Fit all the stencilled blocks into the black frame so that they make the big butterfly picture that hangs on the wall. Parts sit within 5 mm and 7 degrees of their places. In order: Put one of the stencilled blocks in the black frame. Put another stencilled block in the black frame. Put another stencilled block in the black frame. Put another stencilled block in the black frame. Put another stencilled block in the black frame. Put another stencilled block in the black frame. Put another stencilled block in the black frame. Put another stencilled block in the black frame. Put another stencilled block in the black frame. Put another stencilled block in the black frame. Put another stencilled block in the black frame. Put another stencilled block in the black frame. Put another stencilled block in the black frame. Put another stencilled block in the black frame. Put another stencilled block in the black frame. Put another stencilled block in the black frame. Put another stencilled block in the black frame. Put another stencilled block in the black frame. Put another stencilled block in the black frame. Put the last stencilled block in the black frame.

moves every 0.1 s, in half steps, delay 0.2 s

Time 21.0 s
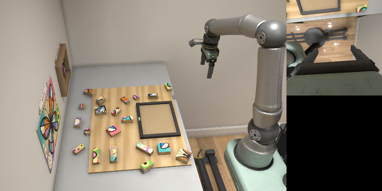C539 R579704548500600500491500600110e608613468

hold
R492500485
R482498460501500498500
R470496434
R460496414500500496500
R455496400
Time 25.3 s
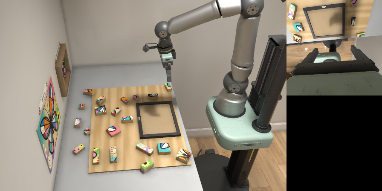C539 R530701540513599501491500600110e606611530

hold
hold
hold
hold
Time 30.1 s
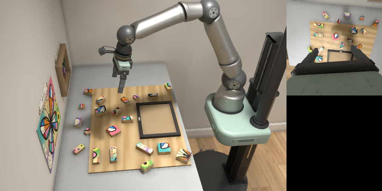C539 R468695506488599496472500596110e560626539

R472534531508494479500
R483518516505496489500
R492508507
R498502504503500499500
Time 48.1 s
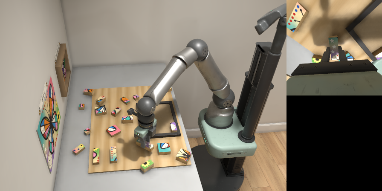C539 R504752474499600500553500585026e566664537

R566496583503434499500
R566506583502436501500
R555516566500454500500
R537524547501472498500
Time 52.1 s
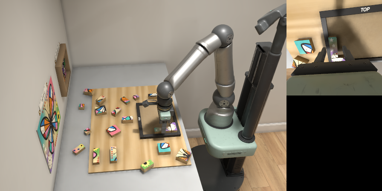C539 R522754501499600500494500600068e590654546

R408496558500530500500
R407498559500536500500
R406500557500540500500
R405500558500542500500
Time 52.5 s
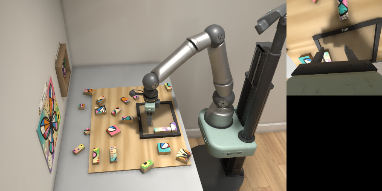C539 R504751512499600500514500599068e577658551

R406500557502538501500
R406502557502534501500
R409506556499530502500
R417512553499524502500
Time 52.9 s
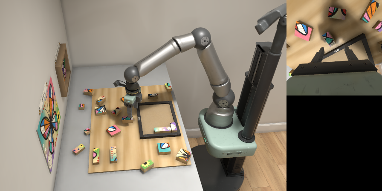C539 R483751525500600500543500590068e562665554

R440518537500516500500
R463524522500508500500e467526513
R481518511e484514510
R493512505e494506504
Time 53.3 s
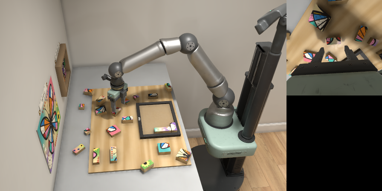C539 R467754535500600500557500582068e551673557

hold
hold
hold
hold
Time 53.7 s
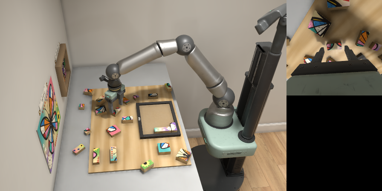C539 R465756536500600500557500582068e550673558

R500500500500502500500
hold
hold
R501512498500498500500
R501524498
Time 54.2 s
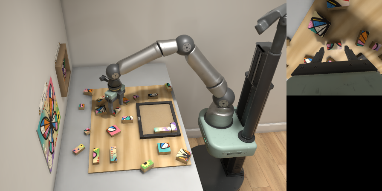C539 R465756536500600500558500581068e550673558

R500528500
R500524500
R500518500
R500510500
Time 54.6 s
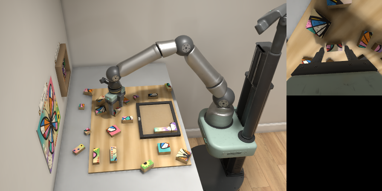C539 R465761536500600500557500582068e549674558

hold
hold
R499500502500500500480
hold
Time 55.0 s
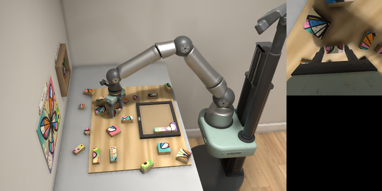C539 R465763536500600500557500582068e548675558

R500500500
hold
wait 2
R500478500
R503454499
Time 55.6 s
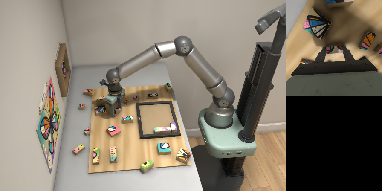C539 R465763536500600500557500582054e548675558

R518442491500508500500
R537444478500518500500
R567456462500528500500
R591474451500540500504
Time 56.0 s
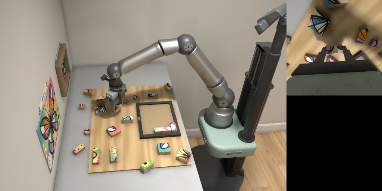C539 R469751534500600500563500578055e554670556

R603488443500550500500
R606498442500556500500
R606500442500556500500
R606502442498556499500
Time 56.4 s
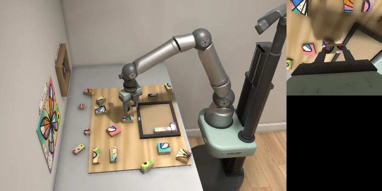C539 R491748522499600500586501551054e572659549

R604504441499550497500
R598510445499540497500
R576518459500528500500
R551524473500516500500
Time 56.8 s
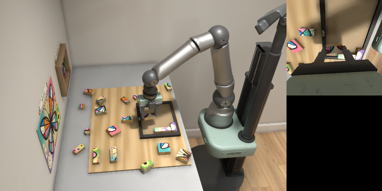C539 R514749509499600500599500516054e589654544

R525520485
R507512495498502499500
R500506500
R500502500
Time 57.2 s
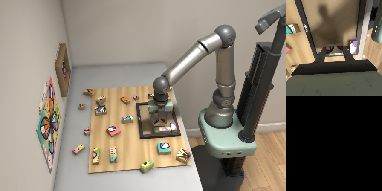C539 R521753505500600500600500508054e592654544

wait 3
R500502500
R500504500500498500500
R500506500
R500510500
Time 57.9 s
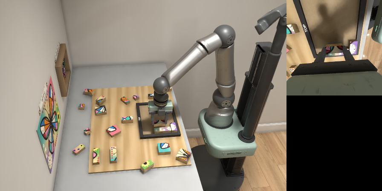C539 R521754505500600500600500508054e592654544

R500512500
R500512500
R500512500
R500510500
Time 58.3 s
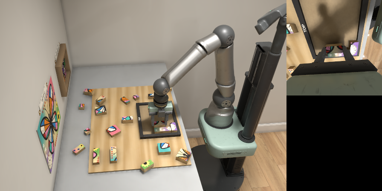C539 R521756505500600500600500509054e590654544

R500510500
R500512500
R500512500
R500508500
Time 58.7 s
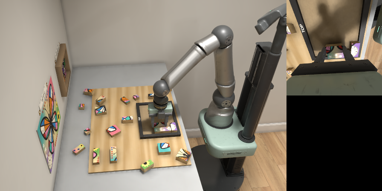C539 R521759505500600500600500509054e589654543

R500506500
R500504500
R500502500
R500502500
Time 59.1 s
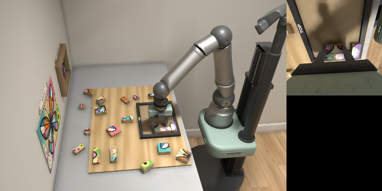C539 R521760505500600500600500509054e588654543

hold
hold
R500502500500500500510
R500502500500500500508
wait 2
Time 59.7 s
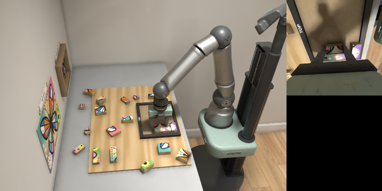C539 R521761505500600500600500509062e588655543

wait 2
R500482500
R496466500500500500506
R477460498500496500500
R453464497500490500500
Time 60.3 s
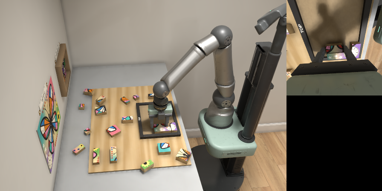C539 R520757505500600500600500509068e590654543

R425474495500482500500e441516507
R402486492500474500500e414526507
R390494493500468500500e404534505
R391498492502464501500e403542502
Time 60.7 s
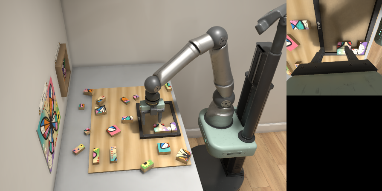C539 R505751504500600500598500522068e578657544

R391500492500464500500
R391502492500466500500
R393508492499470502500
R402518492499476502500
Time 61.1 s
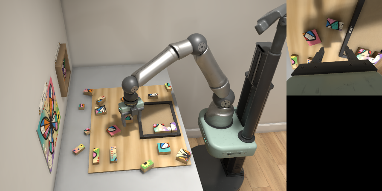C539 R480751502500600500588499547068e557668544

R429524495499486502500
R458526495501492503500
R481518498
R494512499500500500500
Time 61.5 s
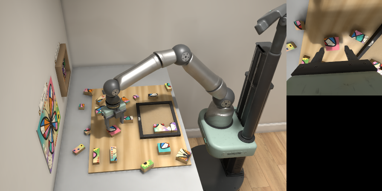C539 R464755501500600500581500558068e543679542

hold
hold
hold
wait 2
R500510500500498500500
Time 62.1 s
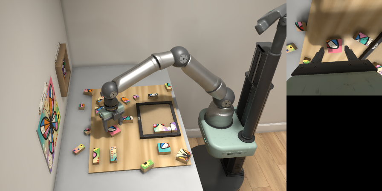C539 R463757501500600500581500559068e542680542

R501520498
R502524501500498500500
R502522501
R500516500
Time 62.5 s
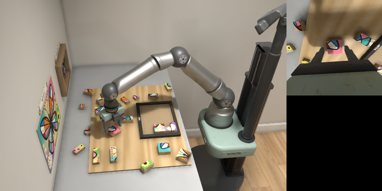C539 R464759501500600500581500559068e542680542

R500508500
R500504500
hold
R500500500500500500480
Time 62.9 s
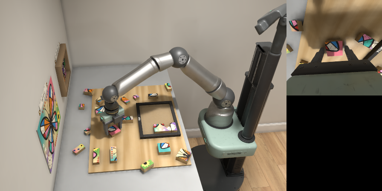C539 R464762501500600500580500560068e541681542

hold
hold
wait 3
R500492500
R502482501500496500500
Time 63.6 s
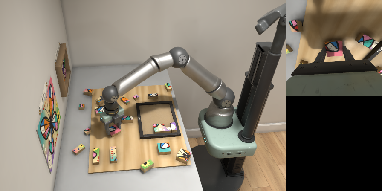C539 R464762501500600500580500560054e541681542

R507466508500482500500
R516454517500464500500
R530458530500448500500e529470536
R539472539500438500500e535468543
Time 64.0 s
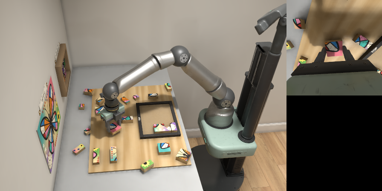C539 R465756503499600500571500571054e544678544

R540482542500434500500e535470542
R540490537501434498500
R534496536501434498500
R531498533500432500500
